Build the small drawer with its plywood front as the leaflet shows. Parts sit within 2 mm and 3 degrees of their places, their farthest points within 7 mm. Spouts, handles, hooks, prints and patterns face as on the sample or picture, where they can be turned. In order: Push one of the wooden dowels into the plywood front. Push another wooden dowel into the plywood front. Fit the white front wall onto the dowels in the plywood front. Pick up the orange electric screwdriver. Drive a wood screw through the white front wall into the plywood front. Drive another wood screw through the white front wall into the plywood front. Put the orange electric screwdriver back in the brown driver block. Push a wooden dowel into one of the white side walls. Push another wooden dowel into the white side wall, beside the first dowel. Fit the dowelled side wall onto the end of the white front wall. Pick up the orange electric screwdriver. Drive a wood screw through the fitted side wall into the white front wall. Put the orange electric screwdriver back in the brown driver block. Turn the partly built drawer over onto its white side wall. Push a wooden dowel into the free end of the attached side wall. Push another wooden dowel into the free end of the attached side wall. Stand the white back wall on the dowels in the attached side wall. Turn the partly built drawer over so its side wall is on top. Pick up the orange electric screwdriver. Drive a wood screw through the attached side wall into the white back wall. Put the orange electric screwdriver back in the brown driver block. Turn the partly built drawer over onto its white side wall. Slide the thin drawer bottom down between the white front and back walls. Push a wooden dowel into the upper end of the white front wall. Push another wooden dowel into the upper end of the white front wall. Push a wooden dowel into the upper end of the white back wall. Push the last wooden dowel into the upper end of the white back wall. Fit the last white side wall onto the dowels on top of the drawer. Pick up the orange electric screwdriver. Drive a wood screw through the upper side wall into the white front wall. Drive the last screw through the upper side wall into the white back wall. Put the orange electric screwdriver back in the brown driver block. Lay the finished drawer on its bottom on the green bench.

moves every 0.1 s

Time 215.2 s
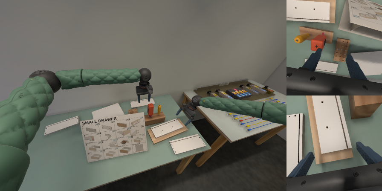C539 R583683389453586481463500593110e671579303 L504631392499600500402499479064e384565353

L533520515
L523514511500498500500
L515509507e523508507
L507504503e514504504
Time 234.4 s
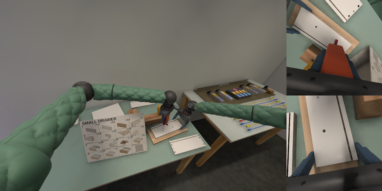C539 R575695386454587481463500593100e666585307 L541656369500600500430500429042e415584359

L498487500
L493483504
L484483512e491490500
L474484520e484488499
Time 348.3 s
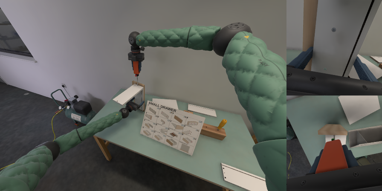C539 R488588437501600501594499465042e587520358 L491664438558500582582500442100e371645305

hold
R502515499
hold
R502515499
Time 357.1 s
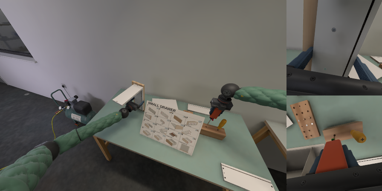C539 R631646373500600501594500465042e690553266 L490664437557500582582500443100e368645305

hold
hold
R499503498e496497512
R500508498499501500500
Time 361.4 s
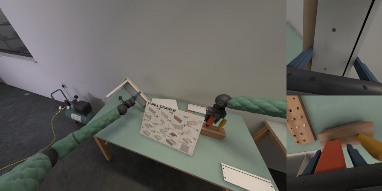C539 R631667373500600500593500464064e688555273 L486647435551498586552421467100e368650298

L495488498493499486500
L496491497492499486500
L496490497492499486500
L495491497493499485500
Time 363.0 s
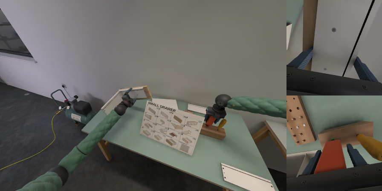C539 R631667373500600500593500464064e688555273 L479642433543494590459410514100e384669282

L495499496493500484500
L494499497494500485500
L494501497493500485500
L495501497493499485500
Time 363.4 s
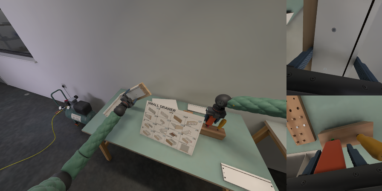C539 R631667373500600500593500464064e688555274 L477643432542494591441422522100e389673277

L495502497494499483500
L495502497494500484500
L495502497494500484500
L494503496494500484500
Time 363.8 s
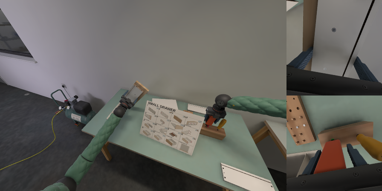C539 R631667373500600500593500464064e688555274 L475645431539493592421446529100e396678272

L494503496494500483500
L494502497494500483500
L495503497494500483500
L495503497494500484500
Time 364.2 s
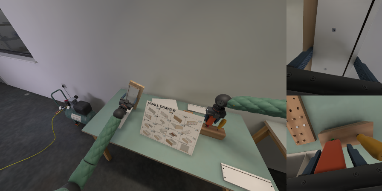C539 R631667373500600500593500464064e688555274 L473648430537491593410472533100e403682267

L495503497494500483500
L496502497494500484500
L496502498495500486500
L497504498497500490500
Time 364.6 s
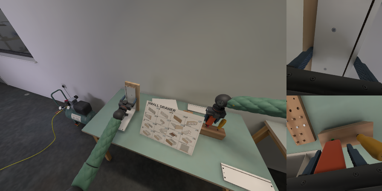C539 R631667373500600500593500464064e688555274 L472650430535491593406496535100e408685263

L497507498499500494500
L497509498
L498510499499501499500
L499510499
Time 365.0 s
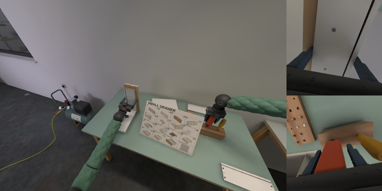C539 R631667373500600500593500464064e688555274 L471656430535491593406500535100e409685262

L499507499
L499503499
L499499499
hold
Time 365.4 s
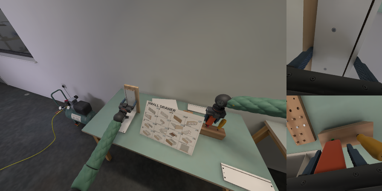C539 R631667373500600500593500464064e688555274 L471658429535492593406500535100e408685261

L499497499500499499500
hold
hold
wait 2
L498497498
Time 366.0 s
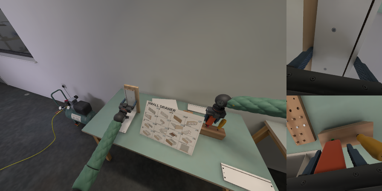C539 R631667373500600500593500464064e688555274 L471658430534492594406500535100e410686261

L497497498
hold
L498496499
hold
hold
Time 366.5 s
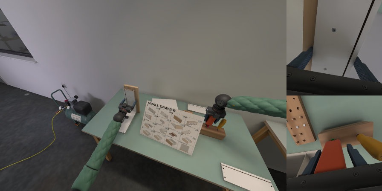C539 R631667373500600500593500464064e688555274 L470658429534492594406500535100e409685261

L499497499501500499510
L499498499500500500500
hold
hold
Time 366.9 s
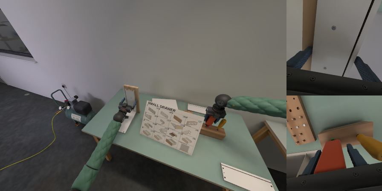C539 R631667373500600500593500464064e688555274 L470657430534491593406500535110e409685261

hold
hold
hold
hold
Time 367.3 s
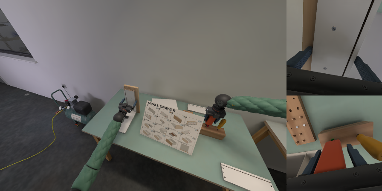C539 R631667374500600500593500464064e688555275 L470658430534492594406500535110e409685261

hold
R499490499 L497497491
R499482499 L494495484
R499475498 L491493478
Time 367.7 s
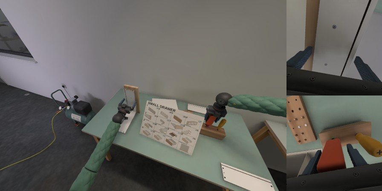C539 R631664373500600500593500464064e688555273 L469657427534492594406500535110e408686258

R499472498 L489492476
R499471499 L489488477498501500500
R499472500 L488483481495501500500
R499472500 L484473484490500501500
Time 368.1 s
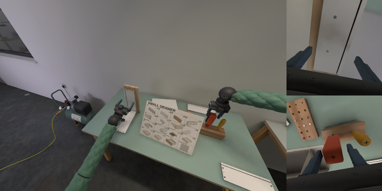C539 R631651374500600500593500465064e689554270 L464652417535497594406502535110e402686252

R498473500e499492501 L481465484485500502500
R493474502 L479459484483500503500
R486476505500500500460 L479457484482500503500
R473484511500500500460 L478456484481499503500
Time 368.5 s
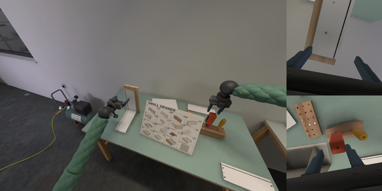C539 R627641376500600500593500464045e689551270 L456634411534522591406507534110e392681257

R463493517500500500463 L478457484481499503500
R456503521 L478458484482499503500
R455511521e478493551 L477457483482498503500
R461524517 L478459482482498503500
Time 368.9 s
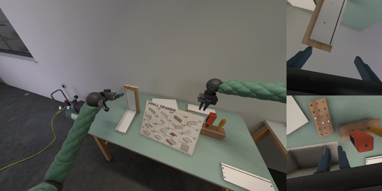C539 R612643383500600500593500464019e683548286 L448620405531543585405510530110e381672271

R469535514 L477459480481498503500
R477545509 L474463478481498503500
R482547507 L472468477482498503500
R484548506 L469475476482498504500
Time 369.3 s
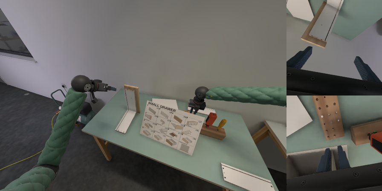C539 R601664389500600500593500464019e676553300 L437603394525568569403513522110e372660287

R484548506e478517534 L466480474482498504500e469465522
R486544505e478516532 L463486472482497503500e460462511
R487539505 L460490470482497503500e464467504
R492530502 L460496469482497504500
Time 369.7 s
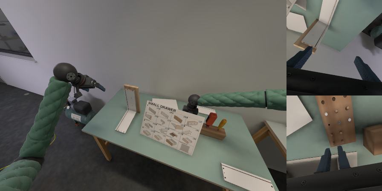C539 R596682391500600500593500464019e669559310 L422598383519584550402513515110e358646291

R497519500 L461499470483497504500e473478493
R500510499 L460500469484497504500e456465482
R500503499 L460501468484497504500e444451473
L458501467484497505500e443443469
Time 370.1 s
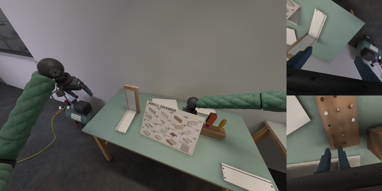C539 R595687391500600500593500464019e668562313 L405599370511595530401509508110e339631282

R499498499 L456500466483497505500e448441467
L457500466483496505500e455441468
L461500469484496505500e462445469
L467499473487497504500e470447472
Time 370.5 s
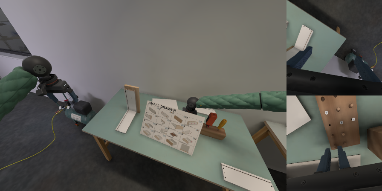C539 R596687392500600500593500464019e668562313 L388599357502600507400502501110e319606267

L476499480490498503500e478455479
L486498487494499502500e488470490
L495498494
hold
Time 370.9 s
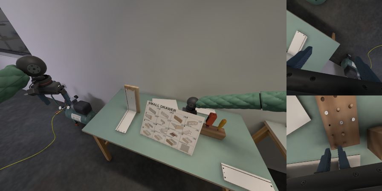C539 R596687392500600500593500464019e668562313 L383599353500600500400500500110e312590259

L501499499
hold
hold
hold
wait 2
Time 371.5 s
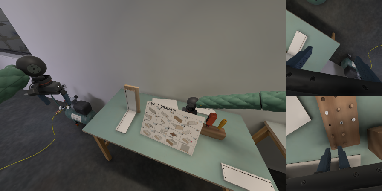C539 R596687392500600500593500464019e668562313 L383599353500600500400500500110e312590259

R502499499 L502499498
R503500499
hold
hold
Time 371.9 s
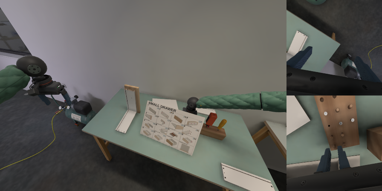C539 R596687392500600500593500464019e668562313 L383599353500600500400500500110e312590259

hold
R500503498
R500509498
R500512498
R500512499
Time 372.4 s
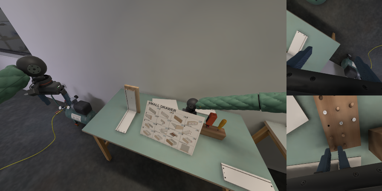C539 R596691391500600500593500464019e668564314 L383599353500600500400500500110e312590259

R500511499
R501508499500500499500
R501503499
R501500499500500500500
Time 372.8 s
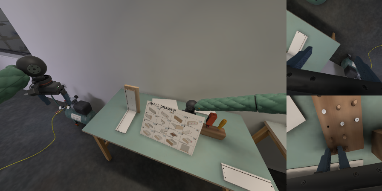C539 R596695391501600500593500464019e666566315 L383599353500600500400500500110e312590259

hold
R501498499500500500481
hold
R500499499
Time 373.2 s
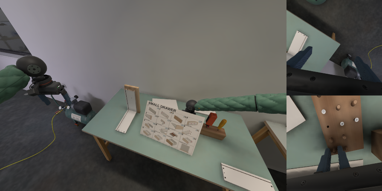C539 R596694391500600500593500464013e666566315 L383599353500600500400500500110e312590259

hold
hold
hold
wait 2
R501491499
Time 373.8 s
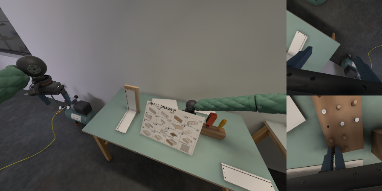C539 R596694391501600500593499465006e666566315 L383599353500600500400500500110e312590259

R500482499
R500474499
R498471498e500488501
R492465497e500484501
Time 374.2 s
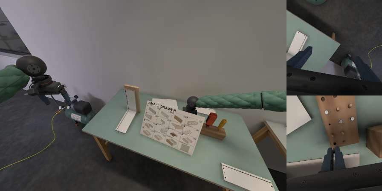C539 R595683391500600500593500464006e668561313 L383599353500600500400500500110e312590259

R486459497e499484502
R481452496e499483502 Le504505508
R480451495500500500500e498484502
R479448496e497481503 Le504508508
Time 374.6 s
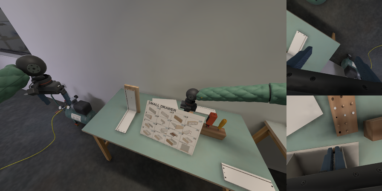C539 R587663390501600501593500465006e670552311 L383598353500600500400500500110e312590259

R478447496e495481505
R478446496500500500500e494480506
R477448494e494481506
R476448495e491480509 L501498498
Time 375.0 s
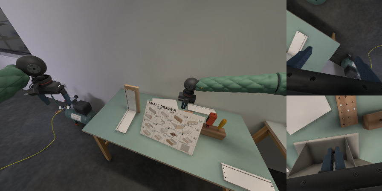C539 R579644389501600501593500464006e669545311 L383599353500600500400500500110e312590259

R472451494500500500500e487480513
R465456493e484483517
R458463492501500500500e479484522
R453474492e473486528
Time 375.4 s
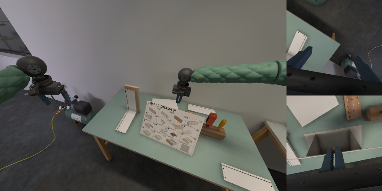C539 R564626386501600502593500464006e664537316 L383599353500600500400500500110e312591259

R448481491e467488533
R446490490e464492535
R446495489501500500500e462495535
R447498489e461497534
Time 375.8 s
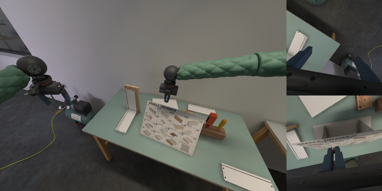C539 R538621382502600503593499464006e651532328 L384599353500600500400500500110e312591259

R445499489e457498535
R446499490e454499534
R446499490e452499532
R446499490501500500500e452500530
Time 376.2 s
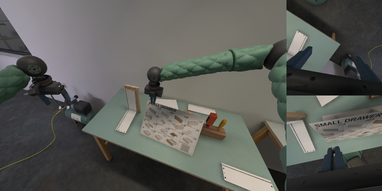C539 R515621378502600503593499464006e633529342 L384599352500600500400500500110e313590259

R446501490e449502529
R446506490e447505528
R448514490501500501500e447510526
R453524491
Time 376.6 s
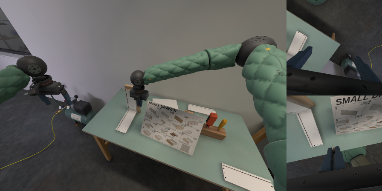C539 R492626374502600504593500464006e613530353 L384600352500600500400500500110e313591259

R458531492501500500500
R466539493501500500500
R471545494
R476548495e464534513
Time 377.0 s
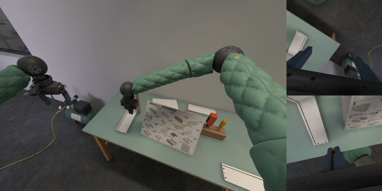C539 R478644372502600504593499464006e596540360 L384600352500600500400500500110e314591259

R478551495e464535511
R478551495
R479551495501500500500
R478549496
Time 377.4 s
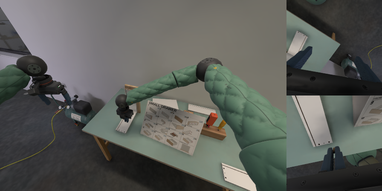C539 R468666371502600505593499464006e583554364 L384599352500600500400500500110e314591259

R479551495e464537504
R482546496e469534501 Le502504504
R486540497501500501500
R493531498
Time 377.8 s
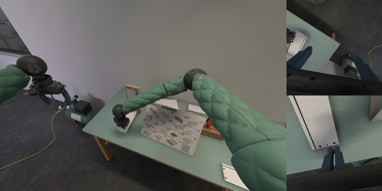C539 R461683369502600505593500464006e572568364 L385599352500600500400500500110e314591259

R499523498
R501510500501500500500
hold
hold
hold
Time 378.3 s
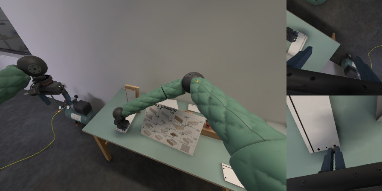C539 R460690370502600506593500464006e570572364 L385599352500600500400500500110e314591259

R501503498
R501508498
R501511498
R501510499
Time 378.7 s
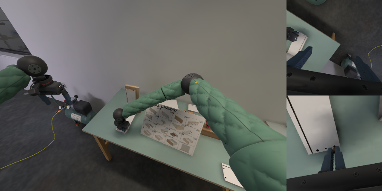C539 R461693369502600506593500464006e569574364 L385599352500600500400500500110e314591259

R501508499
R501504500
R501502499
R501502499
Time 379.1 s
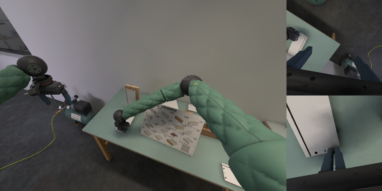C539 R461696369502600506593500464006e569577364 L385599352500600500400500500110e314591259

hold
hold
hold
R501499499
hold
hold
hold
R501498499
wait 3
